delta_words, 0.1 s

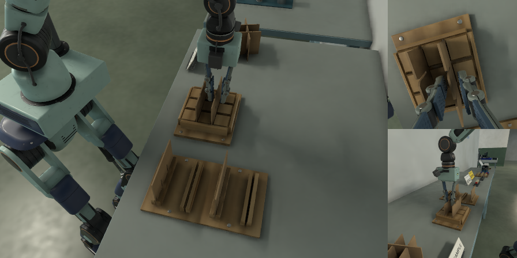R 45 604 635, 0 100 1, 97 1 -25, 22. Camera 697, -2 76 65, 100 3 0

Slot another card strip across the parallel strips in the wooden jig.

R up 8 tipaway 0
